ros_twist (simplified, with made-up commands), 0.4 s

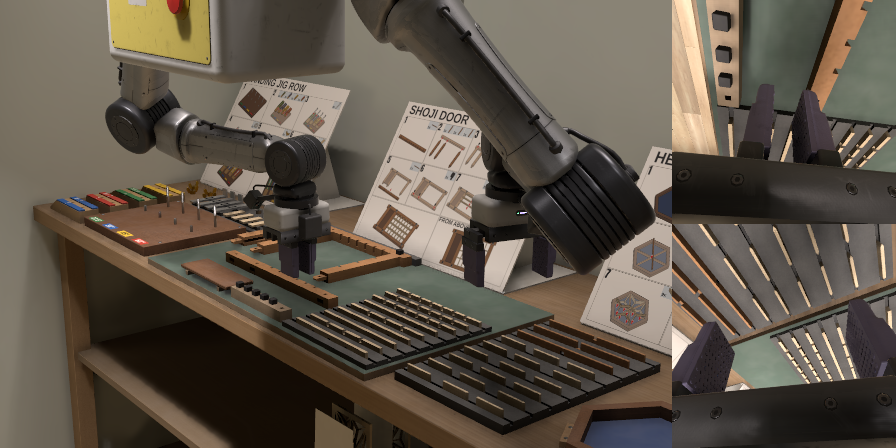R 304 -220 153, 0 0 -100, -96 26 0, 94. L 214 153 80, 0 0 -100, 100 0 0, 19. Base. Camera -652 -1125 581, 57 78 -27, 80 -59 -1

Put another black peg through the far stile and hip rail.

right_twist: {linear: {x: 0.000, y: 0.000, z: 0.000}, angular: {x: 0.00, y: 0.00, z: 0.00}}
right_gripper: {position: 0.094}
left_twist: {linear: {x: -0.110, y: -0.027, z: -0.023}, angular: {x: 0.00, y: 0.00, z: 0.00}}
left_gripper: {position: 0.019}
cmd_vel: {linear: {x: 0.000, y: 0.000}, angular: {z: 0.000}}
